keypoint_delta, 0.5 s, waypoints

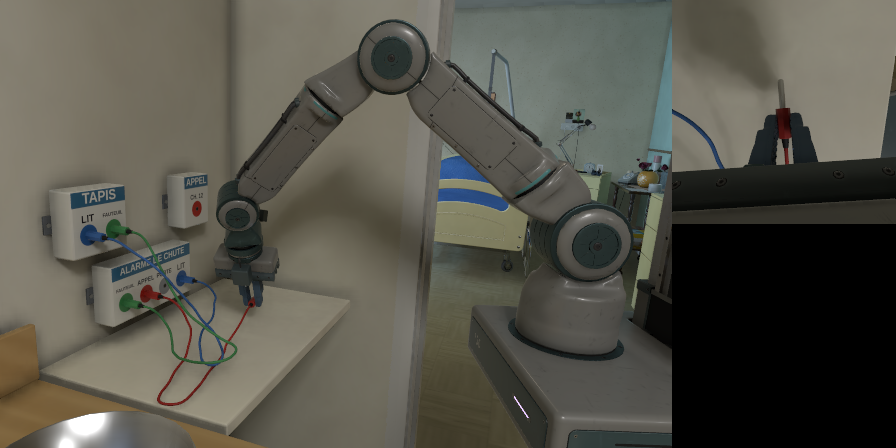R -149 350 915, 5 91 42, 99 0 -12, 13. Base. Camera 408, 1 20 98, 100 -5 0

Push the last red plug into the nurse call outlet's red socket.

R509421543457501475427501501 B500500500
